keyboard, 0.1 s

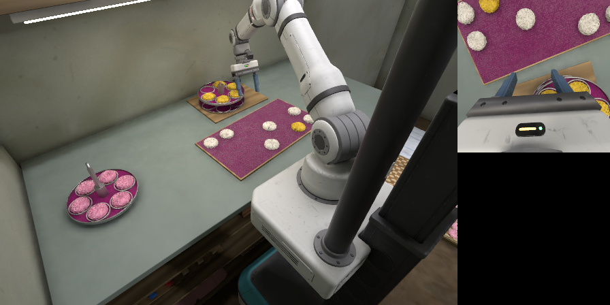R 66 568 1036, 16 91 -38, -91 0 -41, 72. Base. Camera 1469, -3 67 74, 100 4 0

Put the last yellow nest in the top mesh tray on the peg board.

> d17 f2 s14 e3
